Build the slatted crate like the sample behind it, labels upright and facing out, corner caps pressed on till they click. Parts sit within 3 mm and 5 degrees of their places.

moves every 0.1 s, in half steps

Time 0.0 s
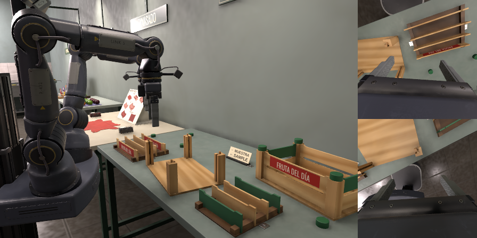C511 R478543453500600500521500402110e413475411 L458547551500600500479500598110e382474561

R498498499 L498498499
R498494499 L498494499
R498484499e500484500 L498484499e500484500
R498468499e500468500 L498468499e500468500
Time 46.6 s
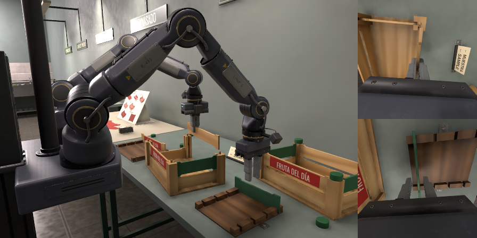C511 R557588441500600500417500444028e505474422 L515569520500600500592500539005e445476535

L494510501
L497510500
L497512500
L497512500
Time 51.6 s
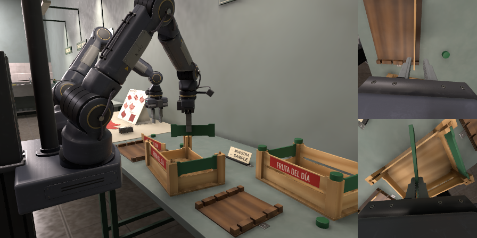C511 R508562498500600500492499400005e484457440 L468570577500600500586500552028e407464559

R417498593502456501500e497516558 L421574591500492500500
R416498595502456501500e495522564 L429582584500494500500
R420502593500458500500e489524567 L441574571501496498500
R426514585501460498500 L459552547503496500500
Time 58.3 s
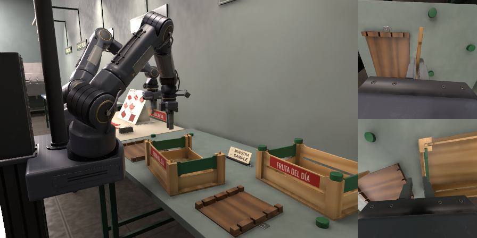C511 R487569541500600500533500406024e482466477 L461563613500600501586500550005e404462580

B536550468
B534548469
B529541474
R498496495 B522532480
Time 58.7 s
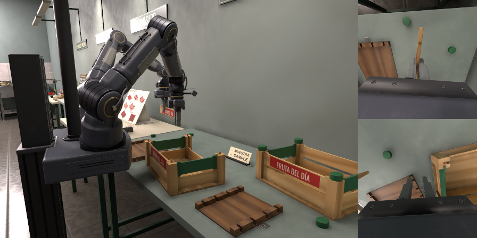C511 R495569556500600499526499403024e485466493 L474563629500600500590500544005e416462603

B513519488
hold
hold
hold
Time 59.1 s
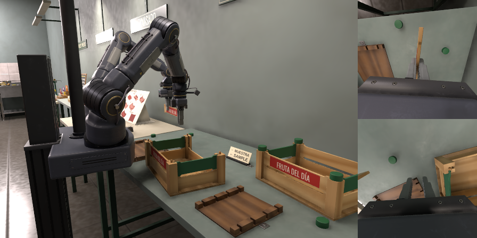C511 R499569561500600500523500403024e486466497 L480563634500600500591500541005e419462608

hold
hold
hold
hold
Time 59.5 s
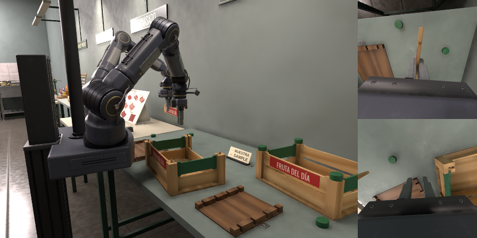C511 R499569561500600499523499403024e486466497 L480563635500600500591500541005e419462608

R499498497500500500528 L499498497500496500500
R499500497 L499498497500488500500
R498508499 L498498499500472500500
R499522502 L498498499500456500500
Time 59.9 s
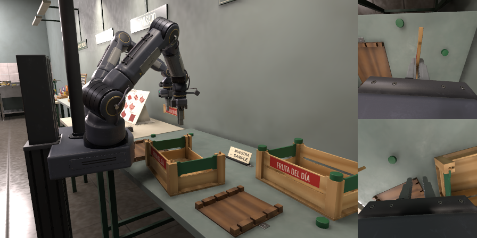C511 R498569561500600499523499403031e486466498 L480563635500600500587500549005e419462608

R500548518500494500500 L500496500500440500500
R502572539500488500500 L500498500500430500500
R503592569503482499500 L499498502500426500500
R506600590503476499500 L497498501500426500500
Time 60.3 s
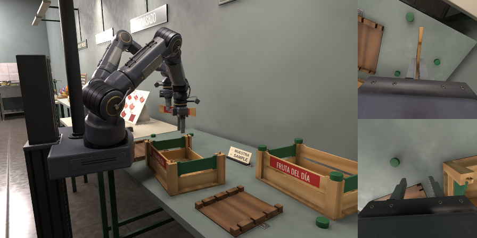C511 R499583569499600499530500405052e489476508 L480563635500600500555500583005e421461606

R503596596503474499500 L497498501500426500500
R505578583501478498500 L498498499500426500500
R503552555501484498500 L498496499502426501500
R502526528 L498496499502426501500
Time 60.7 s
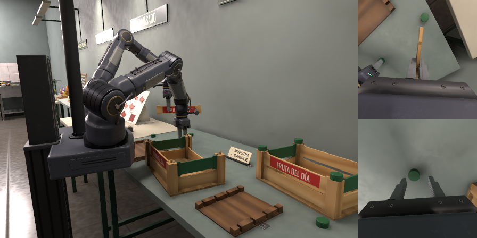C511 R500599585500600499543499410052e488497523 L480563636500600500512500599005e423460604

R500506509503496499500 L498498499500426500500
R499500502 L500498500500424500500
L499498502500426500500
L499498502500428500500
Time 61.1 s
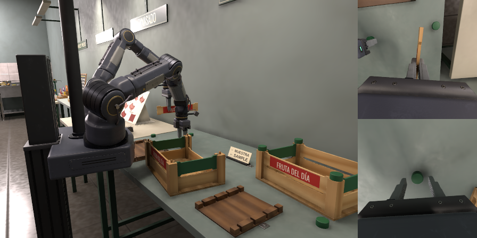C511 R500601588500600500546500411052e488498523 L480563637499600500454500589005e426459601

L499498502500426500500
L499498502500426500500
L498496499500426500500
L498498499500426500500
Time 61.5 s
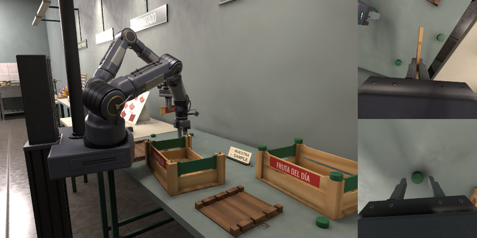C511 R500601588500600500546500411052e488498523 L480563637499600499415500553005e428459599

L498498499500426500500
L499498502502426501500
L500498500503426499500
L500498500501428498500
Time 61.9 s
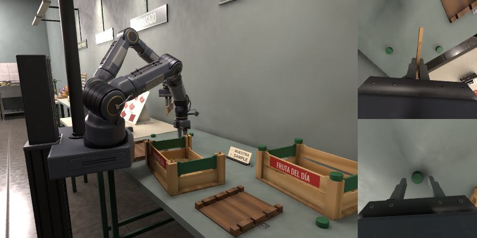C511 R500601588500600500546500411052e488498523 L480563638499600500400499503005e431459596

L497498501500434500500
L498496499500442500500
L499498497500462500500
L499498497500480500500
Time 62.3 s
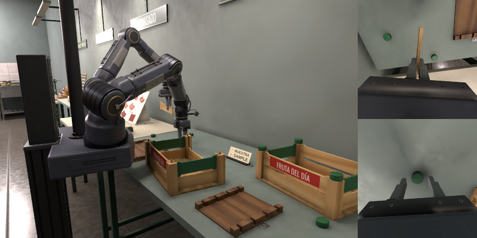C511 R500601588500600500546500411052e488498523 L480563638500600499406500465005e433458594

L498498499500492500500
hold
hold
hold
R499508497
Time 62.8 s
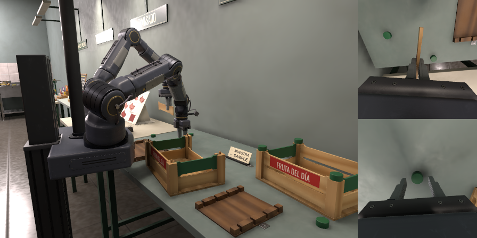C511 R500601588500600500546500411052e488498523 L480563639500600499408500460005e434458594

R498518499
R499524497
R499522497500500500460
R499514497500500500460
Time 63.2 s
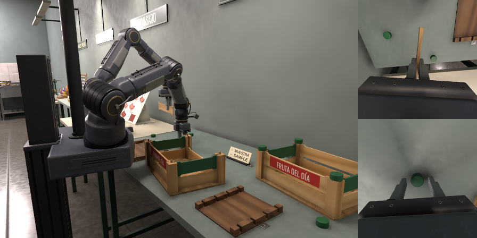C511 R500605588500600500546500411052e488501524 L480563639500600499408500460005e434458594

R499504497500500500460
R499498497
hold
R498498499502500501463
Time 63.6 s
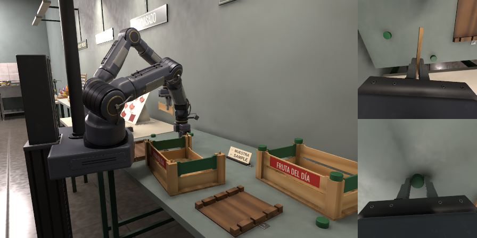C511 R500606588500600500546500411031e488502525 L480563639500600499408500460005e434458594

hold
R499498497
hold
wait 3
R499492497 L499488497
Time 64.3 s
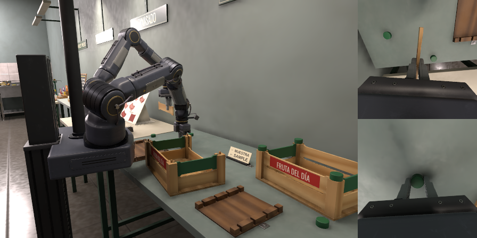C511 R500606588499600500546501411031e488502524 L480563639500600499408500460005e434458594

R499482493 L498480495
R500456473 L501480489
R501432449e515432454 L505488478
R508408414e520404425 L514492451
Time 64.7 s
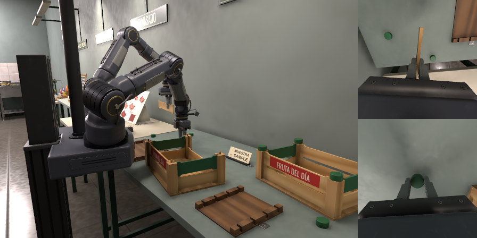C511 R500598583500600501546501411031e490493519 L480560637500600499408500460005e433457593

R508400387e516392403 L524496422
R509392368e507386385 L533496396
R507396362e497398377 L535498383
R510410361e489414376 L536498377
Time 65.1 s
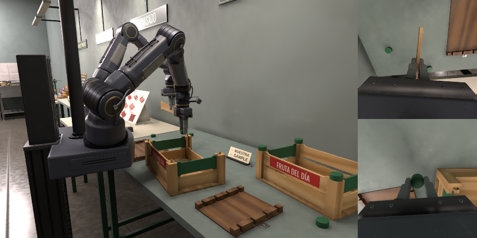C511 R502577558500600501546501411031e491470497 L486560618500600499408500460005e433453585

R509430363497500501500e485432380 L537498378
R509458363e484448391 L537498378
R509480363e482460399 L537498378
R509494363e479470404 L536500377
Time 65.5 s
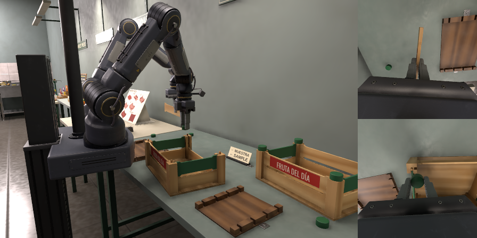C511 R504568530500600501546501411031e487458473 L494560593500600499408500460005e437452574

R508498365e473474408 L536500379
R509498363e466478411 L537498378
R507498367498500499500e461482418 L536498379
R509498363 L536498375
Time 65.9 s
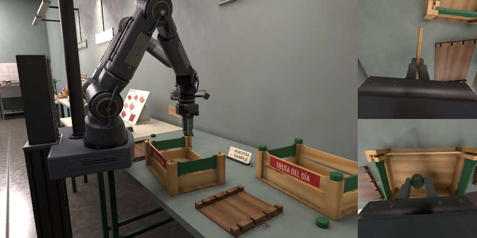C511 R507567503500600500546500411031e480453454 L502560568500600499408499460005e441452562

R508500365 L536498379
R509500368 L536498381
R507498367 L536498379
R508498365 L537498378
